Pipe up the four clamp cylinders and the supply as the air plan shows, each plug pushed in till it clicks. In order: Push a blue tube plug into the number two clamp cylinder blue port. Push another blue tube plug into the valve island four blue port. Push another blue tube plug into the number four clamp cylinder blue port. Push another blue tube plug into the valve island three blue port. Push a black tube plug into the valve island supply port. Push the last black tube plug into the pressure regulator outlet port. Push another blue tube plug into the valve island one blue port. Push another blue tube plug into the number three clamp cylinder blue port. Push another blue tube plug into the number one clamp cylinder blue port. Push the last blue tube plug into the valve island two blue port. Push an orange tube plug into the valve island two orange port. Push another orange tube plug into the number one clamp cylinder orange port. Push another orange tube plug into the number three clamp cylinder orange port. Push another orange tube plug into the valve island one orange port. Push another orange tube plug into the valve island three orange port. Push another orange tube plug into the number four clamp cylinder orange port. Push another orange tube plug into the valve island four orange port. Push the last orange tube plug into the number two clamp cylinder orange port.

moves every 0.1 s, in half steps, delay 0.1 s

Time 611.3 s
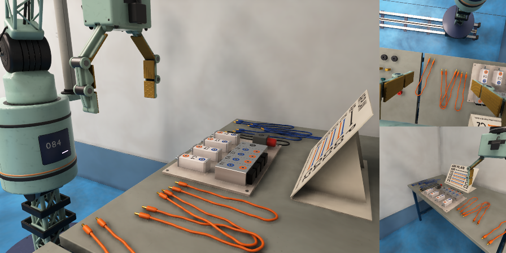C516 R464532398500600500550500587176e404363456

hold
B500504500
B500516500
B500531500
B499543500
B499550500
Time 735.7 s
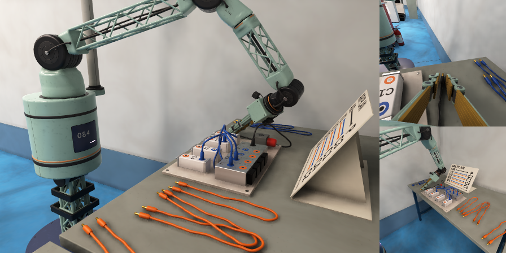C516 R555595556452563562579500561022e517455516

hold
hold
hold
hold
hold
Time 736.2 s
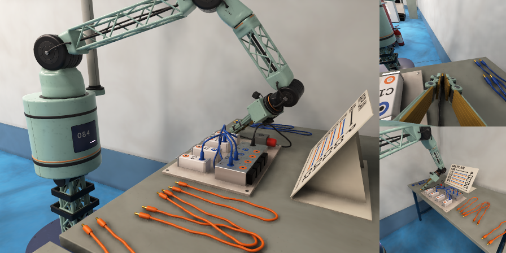C516 R555595556452563562579500561011e517455516

hold
R500482500500500498500
R500460498498500496500
R500434494494502488500
R500418492490504480500
R498424490485504474500
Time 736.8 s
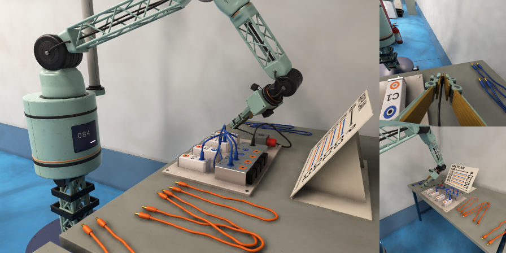C516 R555586555457567561580497560011e514445516

R500442488481502470500
R502456488479502468500
R500460486477500468500
R500460486477500468500
R502462486477500468500
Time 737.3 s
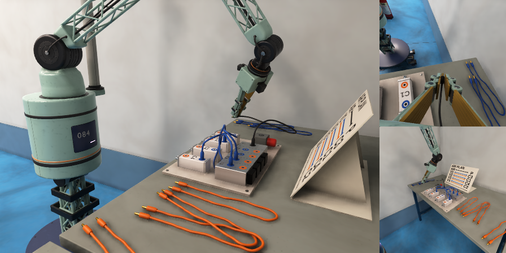C516 R555572552481584550579483559011e497413520

R502462486475500470500
R502464484475498470500
R502464484475498470500
R502466484475496470500
R504470484473496471500
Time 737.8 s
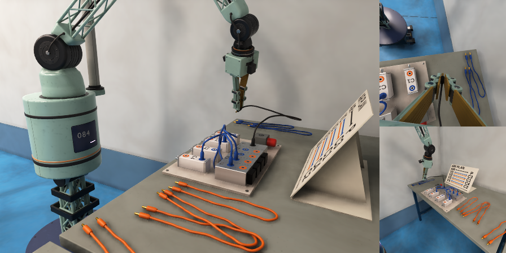C516 R555562548507594532572473564011e479391527

R504474482473496471500
R504476482473496473500
R506480478471496473500
R508488476472496475500
R509496474472496475500
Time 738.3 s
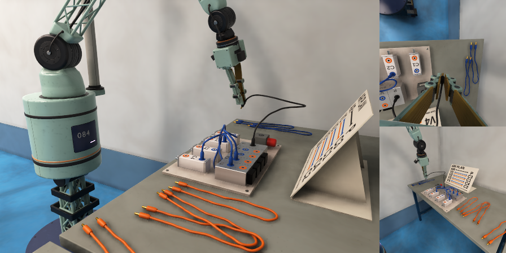C516 R557555541534594509560471575011e463377536

R511502470470496475500
R511508466470494475500
R507518462468494477500
R511516462468494479500
R511520462466496481500
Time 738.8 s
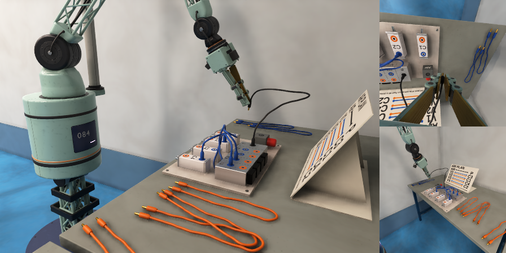C516 R560556533552585490550479584011e463377540

R513522458466496481500
R519530452466498481500
R521538444468500483500
R527552445478504490500
R527560451490506498500
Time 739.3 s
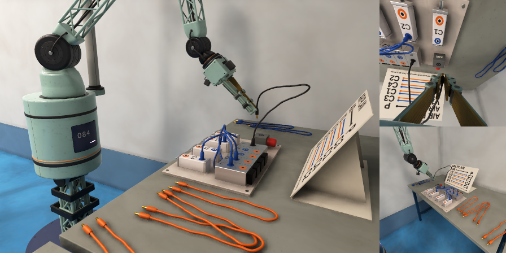C516 R565564519565570470545497589011e479391543

R521556468496506504500
R514542484498504506500
R508522496500502506500
R504512498
hold
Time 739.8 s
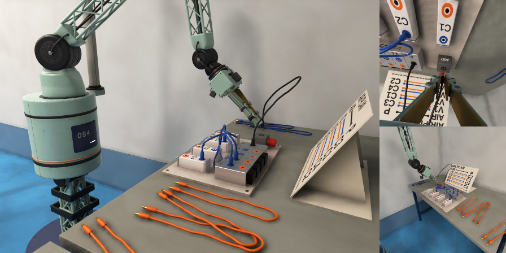C516 R569573514562571467548500588011e486398542

hold
hold
hold
hold
hold
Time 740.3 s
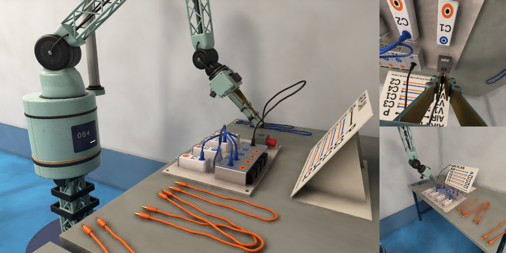C516 R569573514561572467548500588011e486398542

hold
hold
R498510504
R496522506
R498528504
R500526500
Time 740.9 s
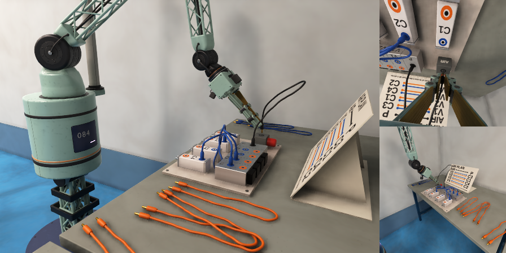C516 R568575515561572467548500588011e488400542

R500516500
R500510500
R500504500
hold
hold
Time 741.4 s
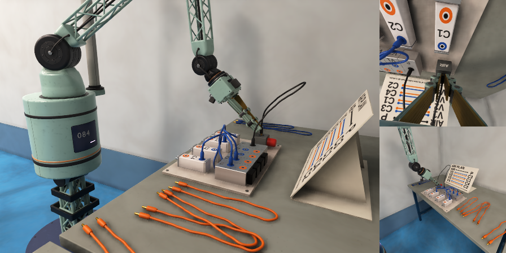C516 R568579515562571467548500588011e490403542

R502500498504500508500
R504500498506500514500
R506500498508500518500
R504502498508498512500
R500506500506498504500
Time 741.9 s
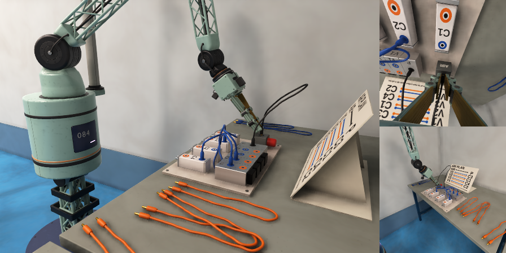C516 R569579515553579469548501588011e488400540

R500510500
R500518500
R500522500
R500520500
hold
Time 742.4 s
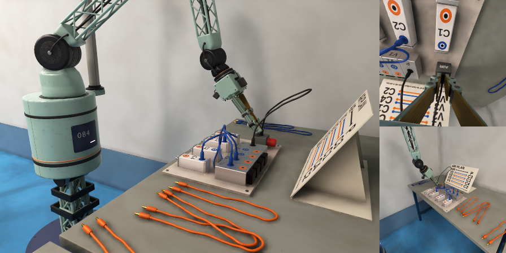C516 R569580514553580471548500588011e488400539

hold
R500506500502500504514
R500500500502498502508
hold
hold
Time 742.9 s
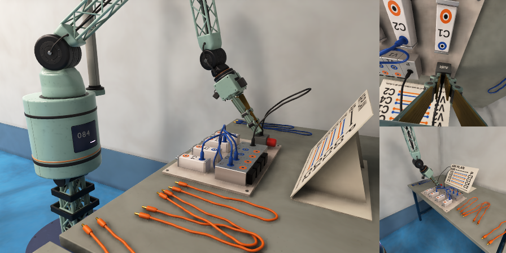C516 R569580515552580472547500588019e488400539

R502498500
hold
hold
hold
R490484504
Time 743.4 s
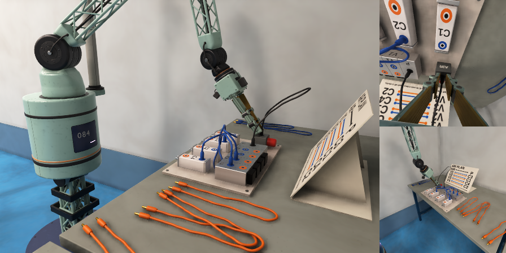C516 R569580514552581472547500588020e488400538

R478466510
R460442521500498498500
R451428527500496498500
R445416529500496498500
R447416531502496500500
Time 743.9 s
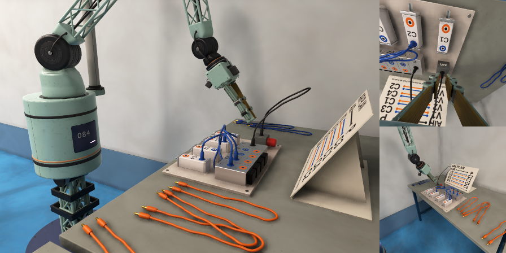C516 R560566519555579473545499589020e478389540

R459430535510498502500
R473444541520502504500
R497470542528506509500
R515490542532508515500
R523500540534508517500
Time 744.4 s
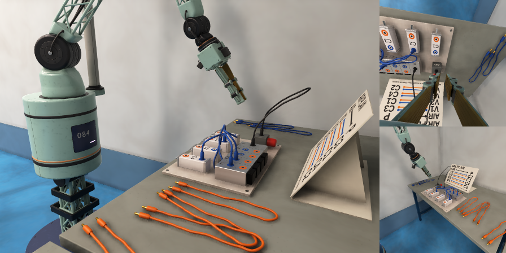C516 R553551529552584485547487587020e459374542

R525498540536506517500
R525496542536506517500
R529494541536506519500
R531490543534504521500
R529494543532502521530
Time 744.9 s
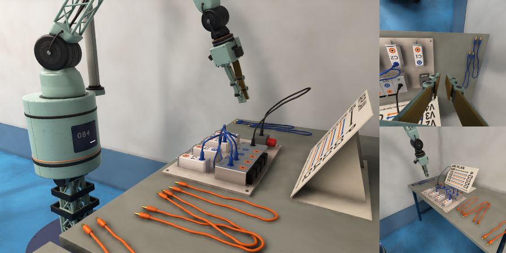C516 R559552540537593508557471577020e461375536

R529498541532502521500
R527500541532502523500
R529500541532502525500
R529502543530500525500
R529504543531498527500
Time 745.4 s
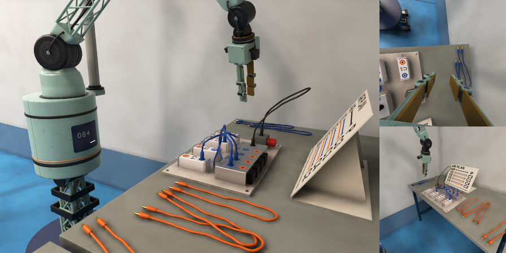C516 R565551551516594532567467566050e471384531

R529506545529498529500
R531506545527496529500
R529506547525494530500
R531508549523492532500
R531510551523492532500
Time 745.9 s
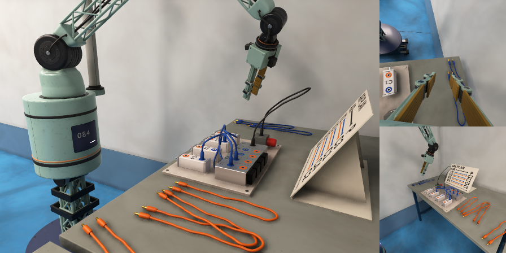C516 R574552565485585551574475563050e493407529

R531512551519490532500
R529514549517488530500
R527526547513486528500
R523538544511486526500
R521542542508488524500
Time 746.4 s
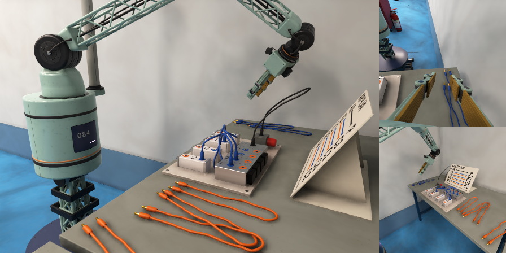C516 R581555576460574555572488569050e509432533

R519548538506490520500
R515554536506490516500
R515556532504490516500
R513566526502492514500
R506580520502494510500
